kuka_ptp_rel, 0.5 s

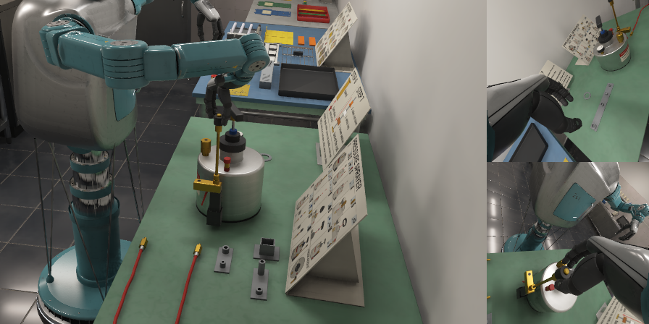R joints 105 48 -96 81 133 -95 -95, 455 -244 348, 0 1 -100, -64 77 1, 36, tips 15 22 124, 24 72 126, 7 73 125. L joints 123 102 -94 138 98 -72 8, 336 337 384, 0 0 -100, -87 50 0, 39, tips 15 -20 124, 23 -74 126, 6 -74 125. Torso joints 323. Base. Camera 598 -1424 868, -5 88 -48, 99 10 6

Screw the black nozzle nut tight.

R: PTP_REL {A1 7.47, A2 -15.99, A3 -13.84, A4 -4.85, A5 -7.32, A6 -17.79, A7 -50.99}
R: GRIP(36.0)
L: PTP_REL {A1 -0.05, A2 -0.11, A3 -0.08, A4 0.00, A5 -0.11, A6 0.08, A7 0.10}
L: GRIP(39.6)
